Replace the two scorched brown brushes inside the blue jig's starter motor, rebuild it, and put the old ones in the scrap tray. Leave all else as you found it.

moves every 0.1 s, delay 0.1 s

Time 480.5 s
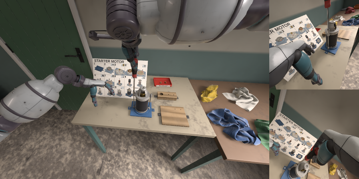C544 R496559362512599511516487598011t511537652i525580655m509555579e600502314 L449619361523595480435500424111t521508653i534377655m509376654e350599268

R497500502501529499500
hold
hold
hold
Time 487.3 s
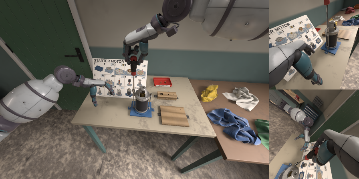C544 R496555361490599514404487524011t513536652i524580655m509555579e627507297 L449619361523595480435500424111t521508653i534377655m509376654e350599267

hold
hold
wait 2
R502500499
hold
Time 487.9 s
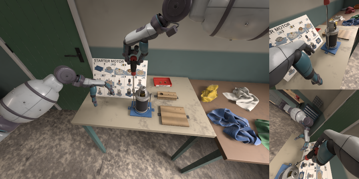C544 R496555361490599514404487524011t513536652i524580655m509555579e627507297 L449619361523595480435500424111t521508653i534377655m509376654e350599267

hold
Rt506529491
hold
hold
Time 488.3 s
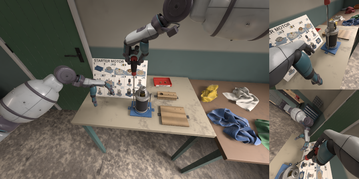C544 R497555361490599514404487524011t512536652i524580655m509555579e628507297 L449619361523595480435500424111t521508653i534377655m509376654e350599267

R500501500
R501503499499500500500
R501505499
R500506500
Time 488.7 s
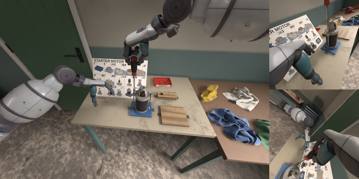C544 R497556360490599513404487524011t511537652i524580655m509555579e628508297 L449619361523595480435500424111t521508653i534377655m509376654e350599267

R500504500
hold
hold
hold
R499504501500512499500e499481494
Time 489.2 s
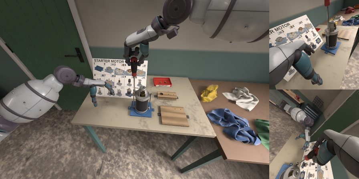C544 R497556361490599513404487524011t510537652i524580655m509555579e628508297 L449619361523595480435500424111t521508653i534377655m509376654e350599268

R499504501500523499500e495463489
R498503499500529499500
R498503499500522500500
hold
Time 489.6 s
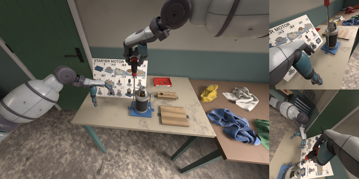C544 R497557361494599515415487551010t509537652i525580655m509555579e626495294 L449619361523595480434500424111t521508653i534377655m509376654e350599268

Rt511528491
hold
R501503500500501500500
R500503499500509499500e499501502
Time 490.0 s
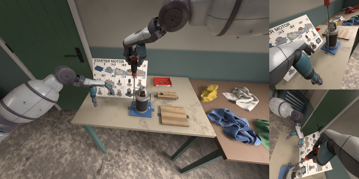C544 R496557361495599515418487555010t509537652i525580655m509555579e625494293 L449619361523595480435500424111t521508653i534377655m509376654e350599267

R499504500500521499500e495506508
R497504501500529500500e490512515
R498503502501525500500e490512515
hold
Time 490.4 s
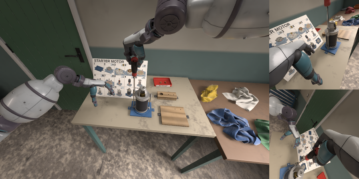C544 R496557361499599516437487576010t510537652i525580655m509555579e623497297 L449619361523595480434500424111t521508653i534377655m509376654e350599268

hold
hold
R500503500500504500500e498505504
R499503501500520500500e487507514
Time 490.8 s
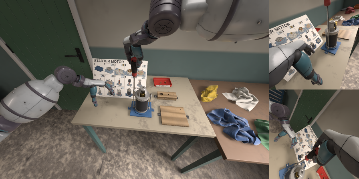C544 R496557361500599517442487580010t510537652i525580655m509555579e622498298 L449619361523595480434500424111t521508653i534377655m509376654e350599268

R498503502500534500500
R497503501500528499500
Rt512528491
R500500500501503499500
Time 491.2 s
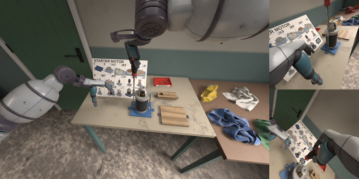C544 R496558361505599515470487595011t510537652i525580655m509555579e615497303 L449619361523595480434500424111t521508653i534377655m509376654e350599268

hold
hold
R499502501500519500500
R497503502500535500500e457484519
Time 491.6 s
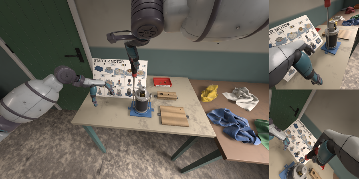C544 R496558362506599515474487596011t512536652i525580655m509555579e611496305 L449619361523595480435500424111t521508653i534377655m509376654e350599268

R495502502501529499500
R497502501501513499500
hold
hold
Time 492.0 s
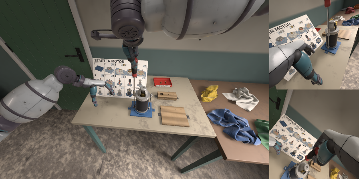C544 R496558362511599512506487599011t511537652i525580655m509555579e603492309 L449619361524595480434500424111t521508653i534377655m509376654e351599267

R501502501500519500500e474492509
R498502502500536499500
R494502502501530499500
hold
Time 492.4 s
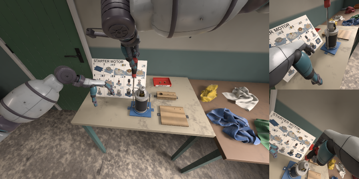C544 R496558362513599508536487592011t511537652i525580655m509555579e590490314 L449619361523595480434500424111t521508653i534377655m509376654e350599268

hold
hold
R503502501500520500500e470472496
R499501503500536500500e448459495
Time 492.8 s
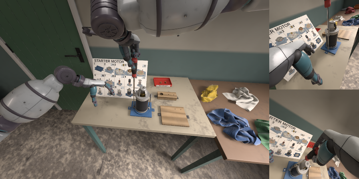C544 R496558362514599508540487591011t511537652i525580655m509555579e589490314 L449619361523595480434500424111t521508653i534377655m509376654e350599268

R495500502501530499500
R496500501
Re494497500
hold
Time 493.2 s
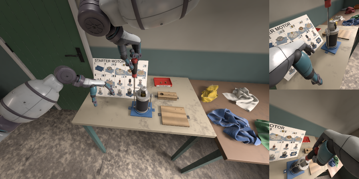C544 R496559362516599503569487572011t511537652i525580655m509555579e577480313 L450619361524595480435500424111t521508653i534377655m509376654e352599267

hold
R499501501500520499500e475490499
R498500503500536499500e459488501
R497500503500530499500
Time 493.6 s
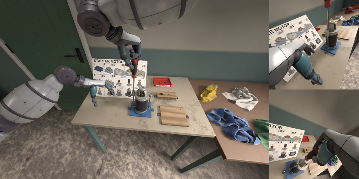C544 R496559363516599501575487565011t511537652i525580655m509555579e572478313 L449619361523595480434500424111t521508653i534377655m509376654e350599268

hold
hold
hold
R501500500501520500500e479490496
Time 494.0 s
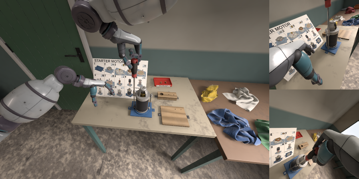C544 R496559363516599496589487544011t511537652i525580655m509555579e565477313 L449619361523595480435500424111t521508653i534377655m509376654e351599267

R500500502501536500500e462486495
R498500502501530499500
hold
R502500500
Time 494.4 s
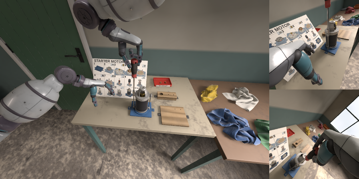C544 R496559363514599492598487512011t511537652i525580655m509555579e556473312 L449619361523595480434500424111t521508653i534377655m509376654e351599268

hold
hold
hold
R498500501
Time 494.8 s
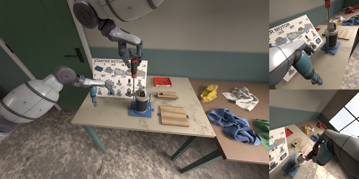C544 R496559363514599492599487511011t511537652i525580655m509555579e555473312 L449619361523595480434500424111t521508653i534377655m509376654e350599268

R499500501
hold
R500500500
hold
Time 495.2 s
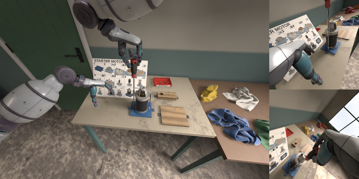C544 R496559363514599492599487511011t511537652i525580655m509555579e554474312 L449619361523595480435500424111t521508653i534377655m509376654e350599268

hold
R501501501500520500500e487501501
R502501501500536500500e475499500
R500500502500530500500
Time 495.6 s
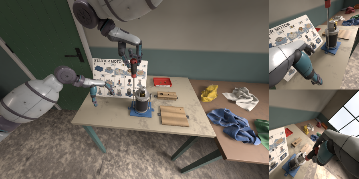C544 R496559363513599491599487502011t511537652i525580655m509555579e553474313 L449619361523595480435500424111t521508653i534377655m509376654e350599268

R499500501
hold
R501500499500501500500
hold
